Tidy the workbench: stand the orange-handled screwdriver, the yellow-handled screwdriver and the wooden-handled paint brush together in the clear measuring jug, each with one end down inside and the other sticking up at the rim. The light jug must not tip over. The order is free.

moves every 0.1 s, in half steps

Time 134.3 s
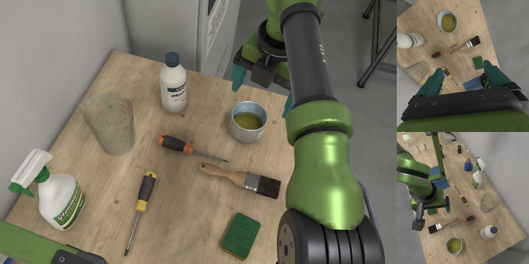C558 R536626344502600503583499445094e533579266

R500500500500500500480
R503512500500508503500
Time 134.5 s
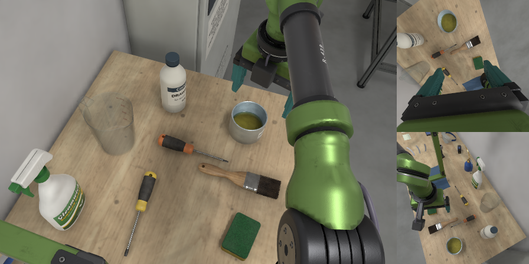C558 R536626344502600503583500444094e533579266

R505534496502518507500
R509562494502532514500
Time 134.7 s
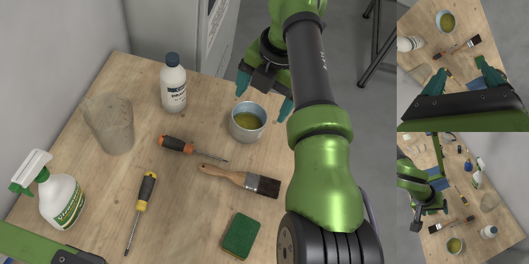C558 R536631344499600503578503437075e533579265

R513586492503546520500
R516600492502556524500
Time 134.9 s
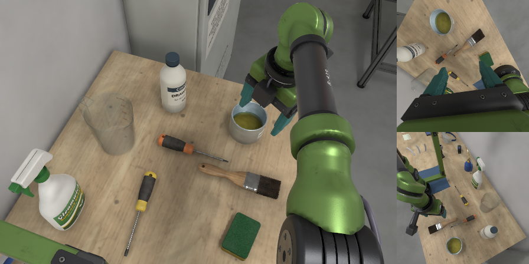C558 R538641343491600505564509424074e532579264

R519606492499558524500
R519608492496558525500
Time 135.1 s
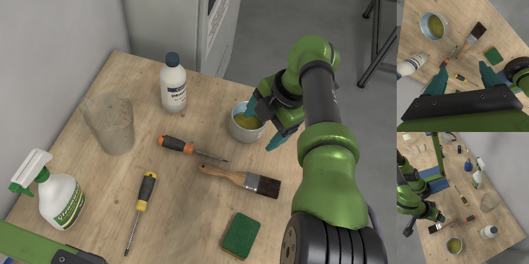C558 R540653342483598507545514412074e533579264

R517608490495558526500
R517608490491558528500
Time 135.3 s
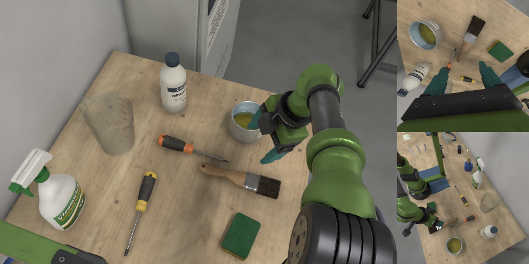C558 R542665341475596509523515404074e536579266

R517606490490556527500
R517604490488556529500
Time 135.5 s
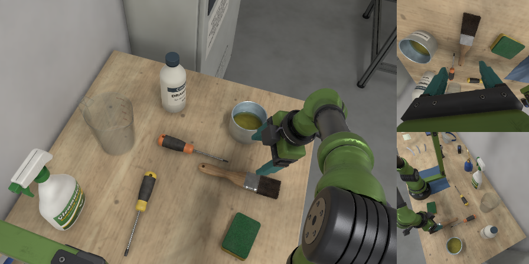C558 R544676340467594511501512401074e541581270

R517602490487552528500
R515584494488542523500
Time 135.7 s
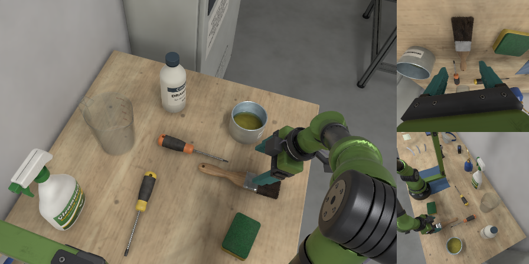C558 R545687339459590513481505402074e547583276

R511560496491530516500e548522529
R505534496494518508500
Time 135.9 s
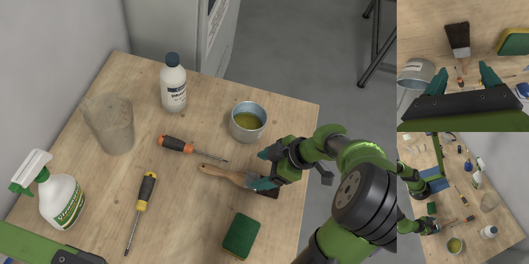C558 R546692339456589514471501404074e552586279

R504514498498508503500
hold
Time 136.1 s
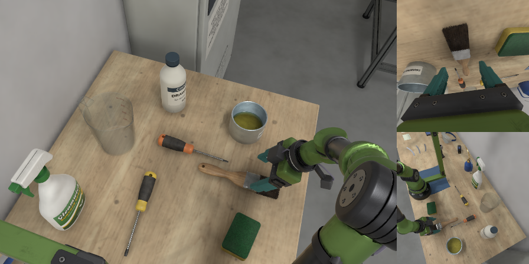C558 R547693339456588514469500405074e554586280

hold
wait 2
R499502502
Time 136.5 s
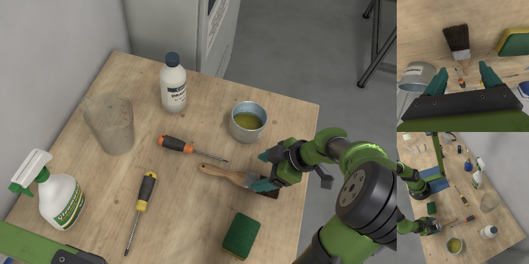C558 R547693339456588514470500405074e554586280

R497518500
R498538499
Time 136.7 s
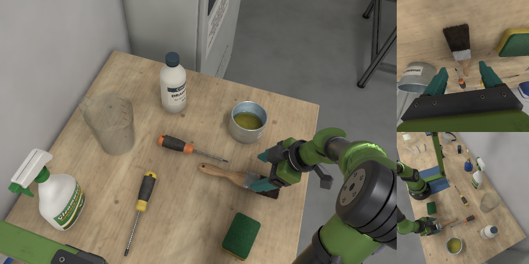C558 R546695339456589515470500405074e555587281

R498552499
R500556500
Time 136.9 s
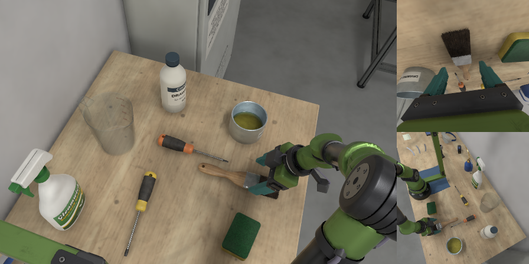C558 R546700339456588514470500405074e557589284

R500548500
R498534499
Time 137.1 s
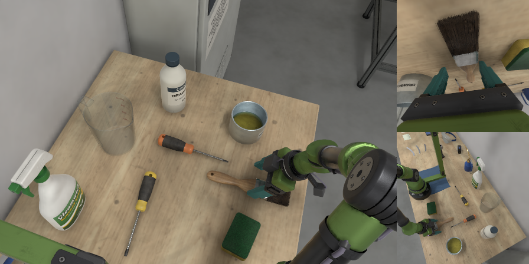C558 R546706339456588514470500405074e560592287

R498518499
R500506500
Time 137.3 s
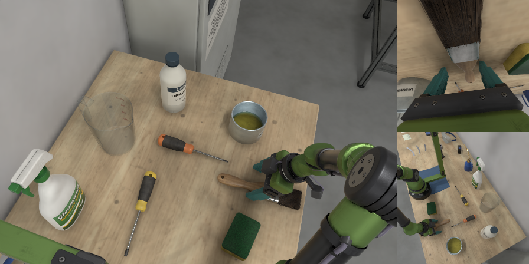C558 R546708339456588514470500405074e561593288

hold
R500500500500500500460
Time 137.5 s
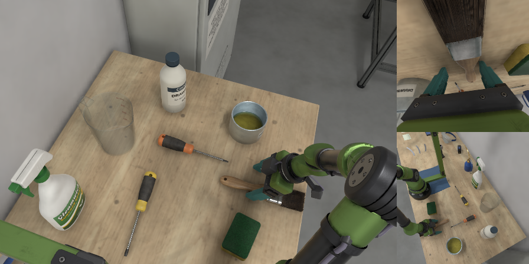C558 R546708339456588514470500405074e561593288

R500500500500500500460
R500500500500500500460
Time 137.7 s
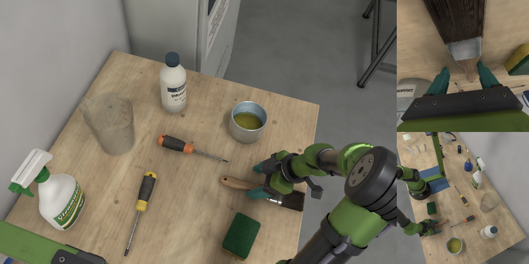C558 R546708339456588514470500405058e561593288

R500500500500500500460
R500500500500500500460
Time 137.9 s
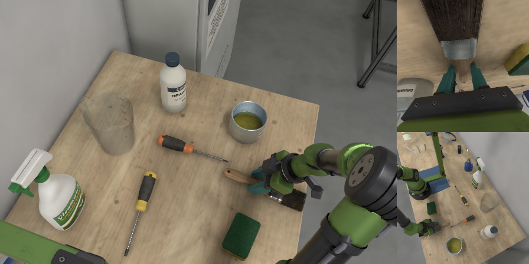C558 R546708339456588514470500405032e561593288

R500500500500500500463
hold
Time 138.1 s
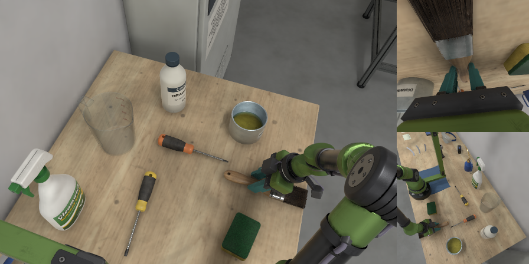C558 R546708339456588514470500405028e561593288

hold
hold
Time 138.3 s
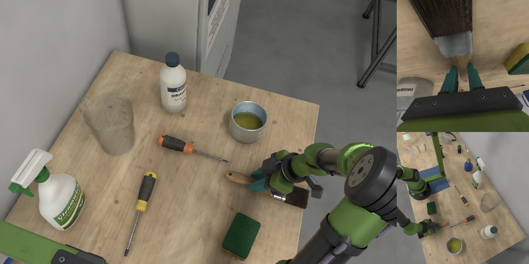C558 R546708339456588514470500405025e561593288

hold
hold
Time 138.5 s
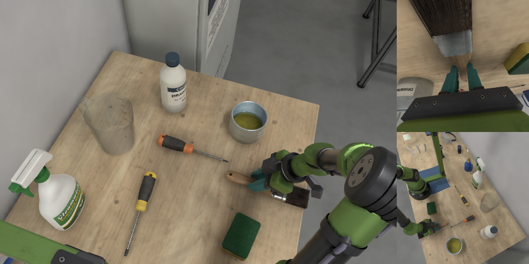C558 R546708339456588514470500405024e561593288

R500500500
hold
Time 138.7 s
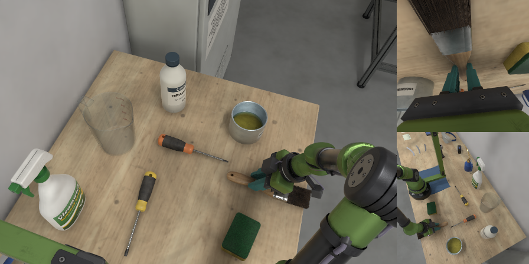C558 R546707339456588514470500405021e561593288

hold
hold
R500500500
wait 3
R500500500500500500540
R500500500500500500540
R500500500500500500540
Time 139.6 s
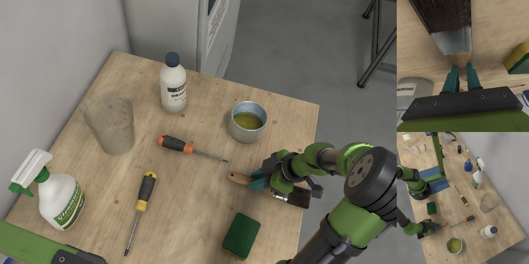C558 R546707339456588514470500405021e561593288

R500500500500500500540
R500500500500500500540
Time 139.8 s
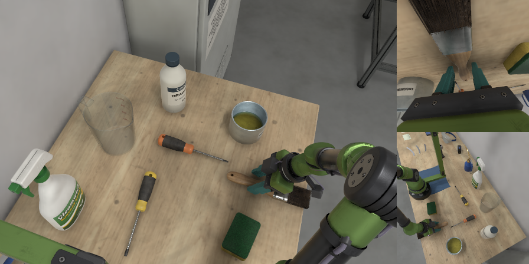C558 R546707339456588514470500405048e561593288

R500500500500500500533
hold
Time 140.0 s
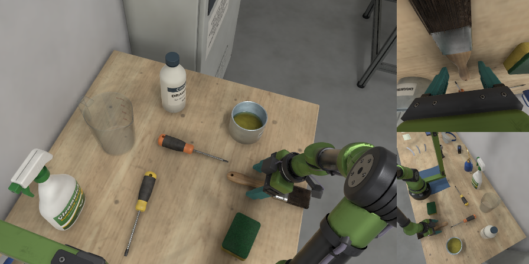C558 R546707339456588514470500405074e561593288

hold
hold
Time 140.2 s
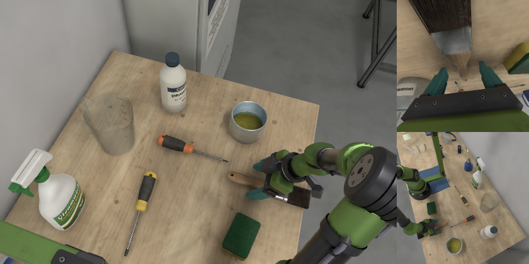C558 R546707339456588514470500405074e561593288

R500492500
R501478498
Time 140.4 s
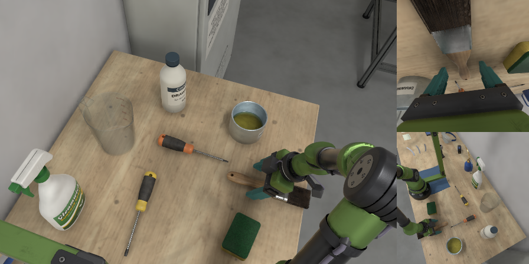C558 R546706339456588514470500405074e560592287

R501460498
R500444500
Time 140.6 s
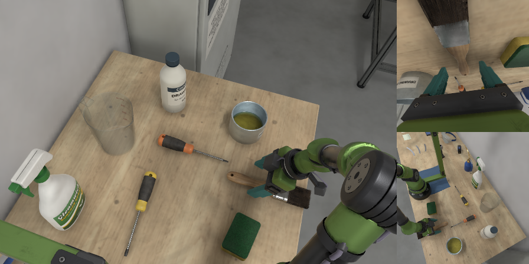C558 R546701339456588515470500405074e558590285

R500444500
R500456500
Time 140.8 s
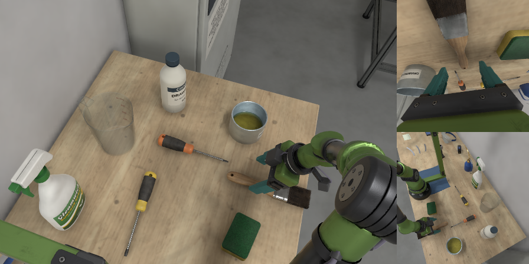C558 R546695339456589515470501405074e554587282

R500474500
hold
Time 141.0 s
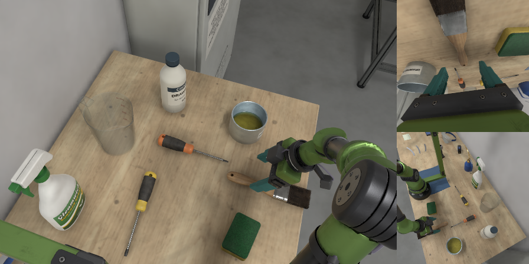C558 R546693339456589514470500405074e553586280

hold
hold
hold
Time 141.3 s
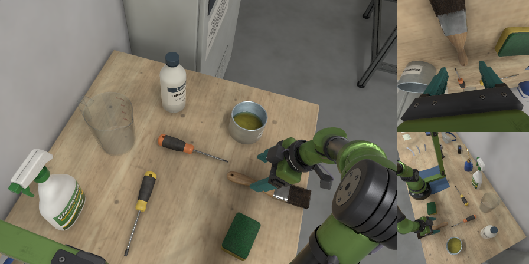C558 R546693339456588514470500405074e553586280

R521500496504500498500
R544500488507502498500
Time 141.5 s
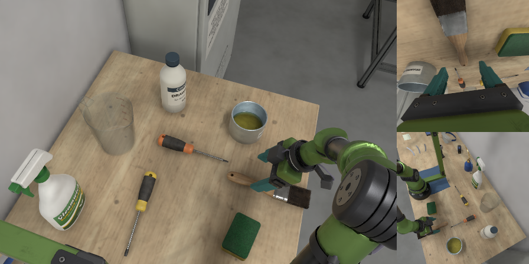C558 R548693338456589515470502405074e553586280

R566500479
R576500472
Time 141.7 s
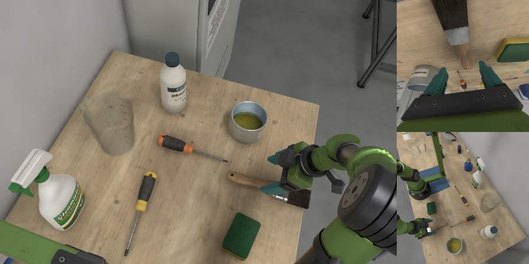C558 R555693336457588518469504405074e555586278

R569500475497498500500
R549500482493498502500e526510499
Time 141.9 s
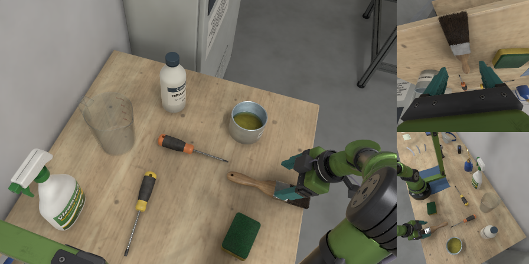C558 R562693334456588517469503405074e557587278

R524500491
R508500496497500500500
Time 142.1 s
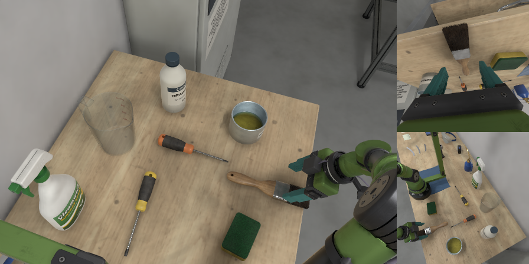C558 R565693332455588515470500405074e560588278

hold
hold
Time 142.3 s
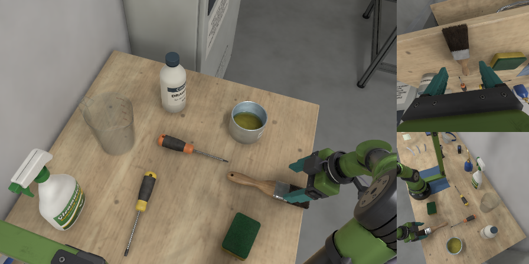C558 R566693332455588514470500405074e560588278

hold
R499520502
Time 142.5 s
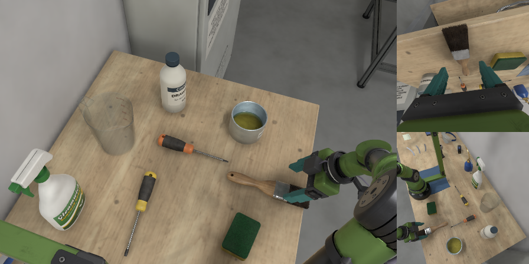C558 R566693332456588514470500405074e560588278

R499540502
R497554500
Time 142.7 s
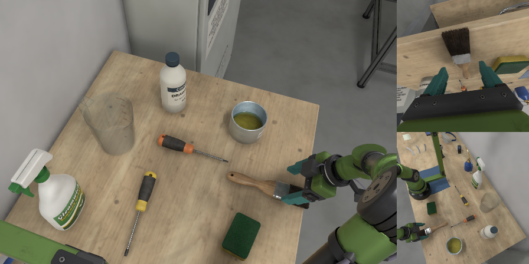C558 R566699333455588514470500405074e562590280

R498556499
R498548499
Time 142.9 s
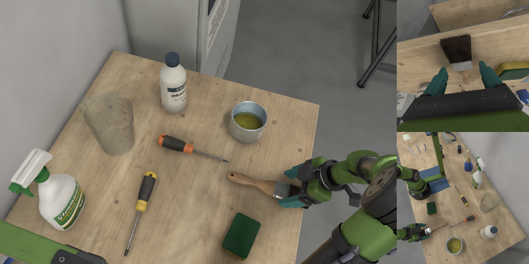C558 R565705332455588514470500405074e565592283

R500534500
R500518500
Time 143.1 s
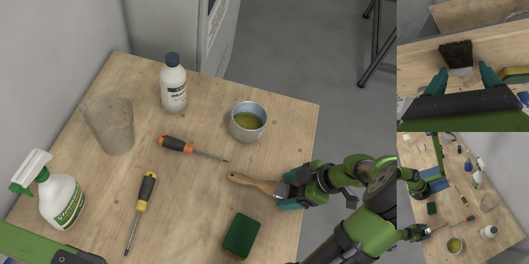C558 R565708332455588514470500405074e567594285

hold
hold
R500500500500502500460
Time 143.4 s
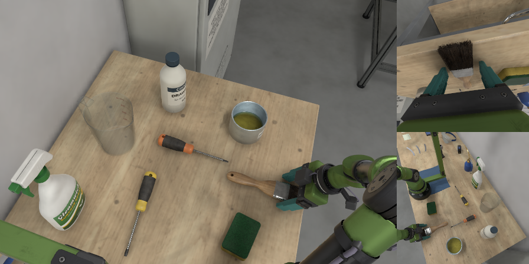C558 R565708332455588514470500405074e567595285

R500500500500502500460
R502500501500500500460
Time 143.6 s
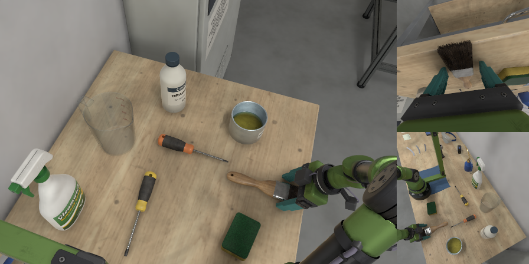C558 R565708332455588514469500405074e567595285

hold
R500500500500500500460
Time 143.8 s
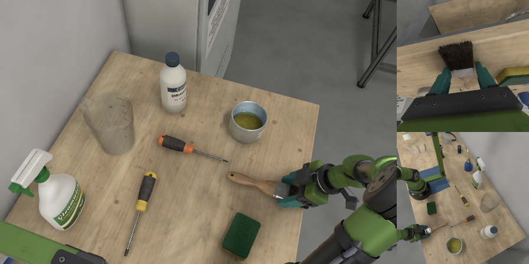C558 R565708333455588514469500405051e567595285

R498500499500500500460
R500500500500500500490
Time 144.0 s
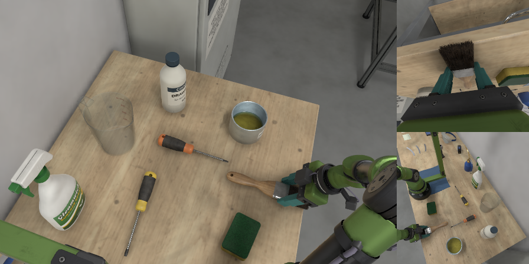C558 R565708333456588514469500405050e567595285

R500500500500500500490
R500500500500500500490
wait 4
R500480500
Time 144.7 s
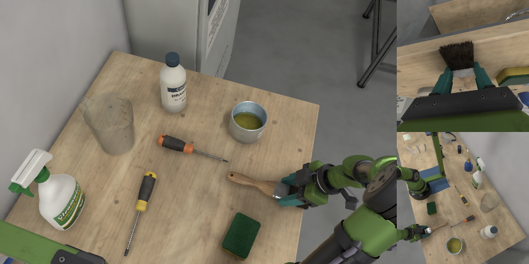C558 R565708332455588514469500405050e567595285

R500456500
R496430502501496498500e465468466
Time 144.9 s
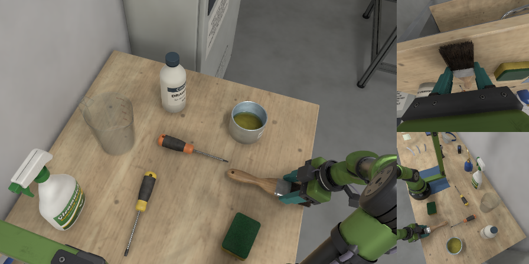C558 R565702332456589514469500405050e564592283

R486412505504492498500
R470408510509482494500
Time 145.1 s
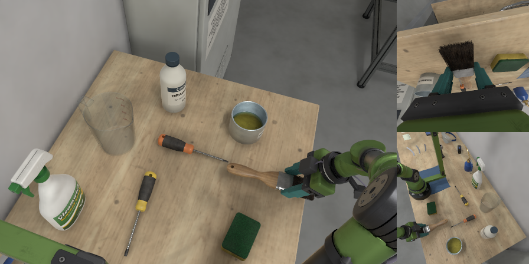C558 R563692333457589515473503404050e559588278

R451412518514470491500
R435420523518458489500
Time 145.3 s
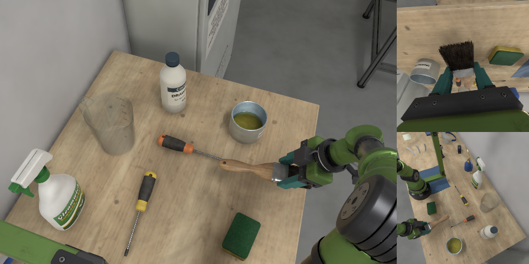C558 R557683335459590515486510401050e552584274

R428426526520454487500
R425428526521452486500
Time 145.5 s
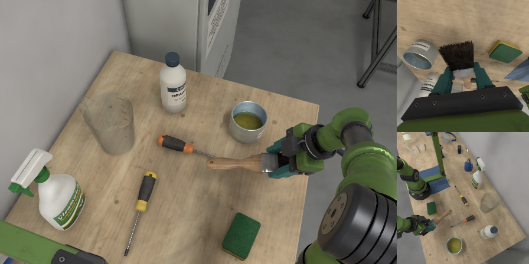C558 R549675338461591514505517402050e545582271

R425430526521452486500
R424430528521452486500
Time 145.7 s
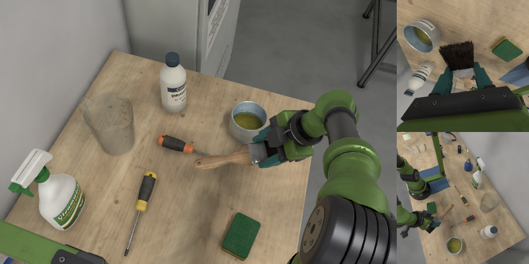C558 R541667341464592514524524406050e540580268

R423432529520450487500
R421432528521450488500
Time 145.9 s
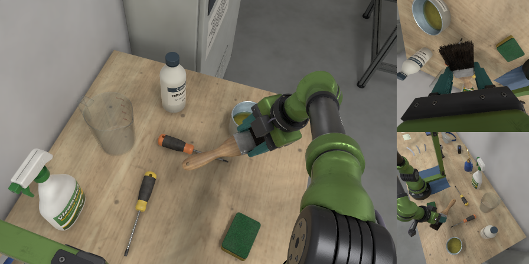C558 R533660344466593514542529414050e536579265

R421434528521448488500
R417438530523448490500
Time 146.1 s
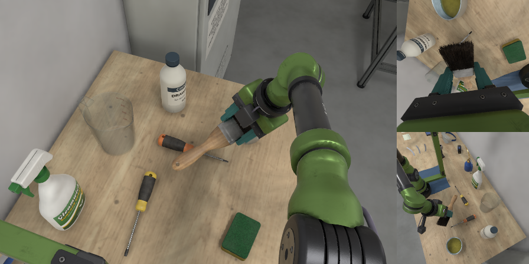C558 R524653347467593516559533427050e533579264

R413442532524446491500
R410448533529444492500
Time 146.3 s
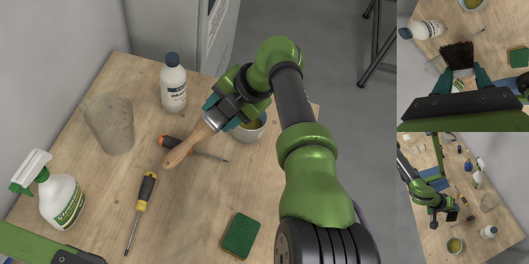C558 R514647350467593518574537444050e532579263

R409452534530442493500
R406456535534442495500
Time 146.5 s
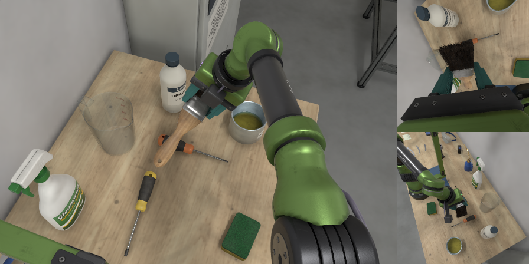C558 R505642354465591521585540466050e531579264

R402460537537442498500
R400468537541442498500
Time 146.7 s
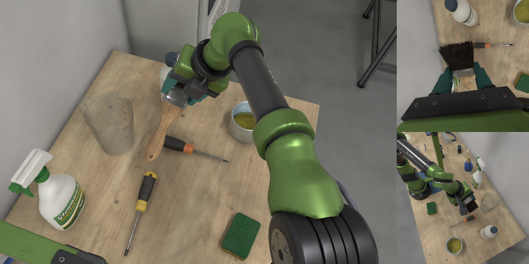C558 R494638358461588525590542492050e532579266

R398474539544442498500
R397480540548444499500
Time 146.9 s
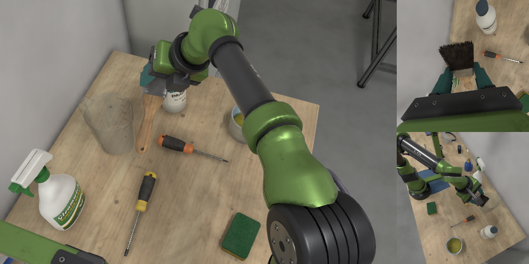C558 R483635362455584531589541518050e532580269

R397486540552446501500e512508537
R398488539554448501500
